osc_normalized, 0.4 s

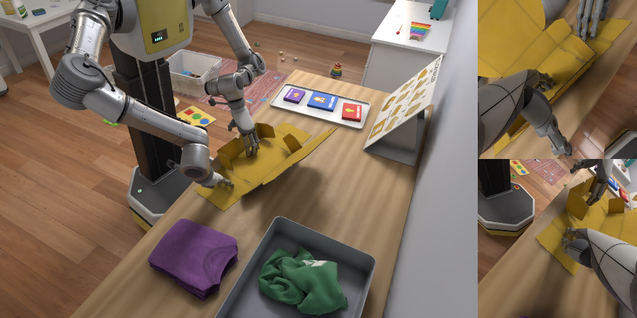R 584 -294 782, 6 -27 -96, -18 94 -28, 40, tips 30 104 101, 29 155 105, 5 166 110, -19 156 105. L 469 2 787, -20 5 -98, -96 19 21, 104, tips 8 20 128, 25 -122 129, 7 -122 129, -12 -123 126. Base. Camera 1130 -756 1633, -48 55 -68, 75 66 0

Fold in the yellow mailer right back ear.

[-0.003, -0.004, -0.039, 0.000, 0.000, 0.000, 0.29, 0.000, 0.000, 0.000, 0.000, 0.000, 0.000, -0.006, 0.004, -0.003, 0.000, 0.000, 0.000, 0.060, 0.020, 0.050, -0.001, 0.012, -0.061, -1.00, 0.000, 0.000, 0.000, 0.000, 0.000, 0.000, -0.004, -0.007, 0.000, 0.000, 0.000, 0.000, 0.000, 0.000, 0.000]
